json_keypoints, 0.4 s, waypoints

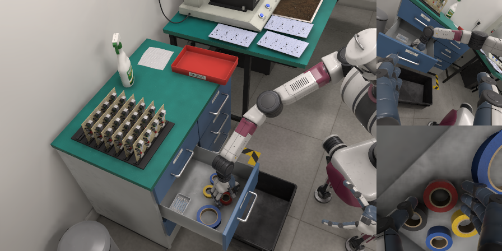R 764 -130 33, -2 9 -100, 99 16 0, 74, tips 0 -47 145, 23 45 147, 0 45 147, -23 45 147. L 481 198 376, 47 -85 -23, -67 -52 53, 126, tips 0 76 145, 23 -74 147, 0 -74 147, -23 -74 147. Camera 1042 614 1522, -12 -63 -77, -95 29 -9
{"right": {"points": [766.8, -141.0, 152.8, 718.3, -137.9, 33.5, 810.6, -122.7, 33.1], "thumb": [0.0, -46.6, 144.9], "index": [23.0, 45.1, 146.6], "middle": [0.0, 44.6, 146.5], "ring": [-23.0, 45.3, 146.7]}, "left": {"points": [425.1, 300.5, 404.0, 432.6, 160.6, 415.0, 530.4, 236.1, 336.9], "thumb": [0.0, 75.7, 144.9], "index": [23.0, -74.1, 146.5], "middle": [0.0, -74.1, 146.5], "ring": [-23.0, -74.1, 146.5]}}

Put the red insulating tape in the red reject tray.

{"right": {"points": [766.7, -140.6, 140.6, 718.5, -137.7, 21.1, 811.3, -122.4, 21.1], "thumb": [0.0, -47.3, 145.1], "index": [23.0, 45.5, 147.0], "middle": [0.0, 44.9, 146.5], "ring": [-23.0, 45.2, 146.7]}, "left": {"points": [425.0, 300.6, 404.1, 432.5, 160.7, 415.1, 530.3, 236.1, 337.0]}}
